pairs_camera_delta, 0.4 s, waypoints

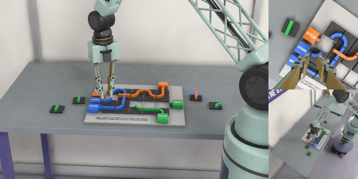R -128 12 1858, 2 90 44, 93 -18 31, 28. Base. Camera 926, 0 -89 -45

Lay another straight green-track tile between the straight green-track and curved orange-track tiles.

position x=-121 y=-13 z=+46 rotation rx=+0.7 ry=+14.7 rz=+8.5 | base forward=+0 left=+0 turn_left=+0.0
